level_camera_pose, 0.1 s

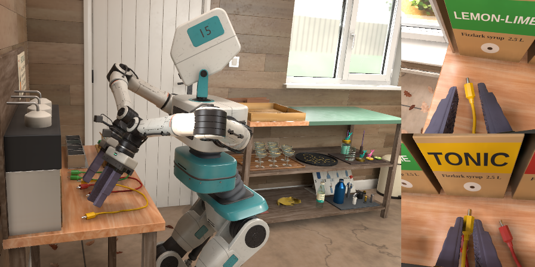R -366 486 1272, -47 81 -35, -35 20 92, 17. L -294 493 1106, -45 83 -35, -62 0 79, 34. Base. Camera 551, 1 23 97, 100 -6 0
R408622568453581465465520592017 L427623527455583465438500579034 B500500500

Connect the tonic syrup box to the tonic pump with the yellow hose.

R408622568453581465465520592000 L425629526457583464436500577034
